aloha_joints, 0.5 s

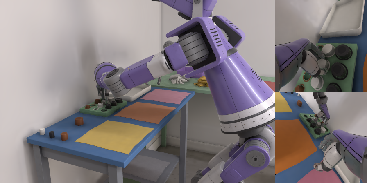R joints 65 76 -45 130 66 -57 20, 433 -222 123, 0 0 -100, 84 54 0, 50, tips 15 15 124, 23 79 125, 6 79 125, -10 40 66. L joints 90 15 -67 68 56 -55 6, 630 -27 41, 0 0 -100, -74 67 0, 26, tips 15 -26 124, 24 -66 125, 6 -68 125, -10 -43 56. Torso joints 412. Base. Camera -226 1071 484, 49 -83 -27, -86 -50 -2
[1.566, 0.261, -1.177, 1.182, 0.982, -0.965, 0.104, 0.27, 0.015, -0.026, 0.124, 0.024, -0.066, 0.125, 0.006, -0.068, 0.125, -0.010, -0.043, 0.056, 1.142, 1.329, -0.781, 2.276, 1.147, -0.995, 0.344, 0.52, 0.015, 0.015, 0.124, 0.023, 0.079, 0.125, 0.006, 0.079, 0.125, -0.010, 0.040, 0.066, 0.412, 0.000, 0.000, 0.000]

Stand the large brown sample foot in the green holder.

[1.566, 0.261, -1.177, 1.181, 0.982, -0.965, 0.104, 0.41, 0.015, -0.019, 0.124, 0.024, -0.073, 0.125, 0.006, -0.074, 0.125, -0.010, -0.042, 0.061, 1.142, 1.329, -0.781, 2.276, 1.147, -0.995, 0.344, 0.52, 0.015, 0.014, 0.124, 0.023, 0.079, 0.125, 0.006, 0.079, 0.125, -0.010, 0.040, 0.066, 0.412, 0.000, 0.000, 0.000]
